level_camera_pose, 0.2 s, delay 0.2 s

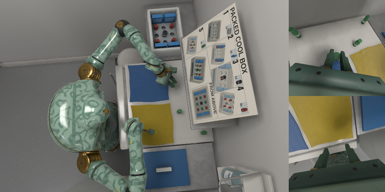R -48 1126 46, 0 100 0, 5 0 -100, 50. L 170 1142 314, 59 75 -30, -45 0 -89, 19. Base. Camera 1277, 0 98 21, 100 0 0
R488781262500600500505500400050 L543786329559575470455500411019 B500500500

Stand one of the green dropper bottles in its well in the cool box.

L533776342555575463445500417000
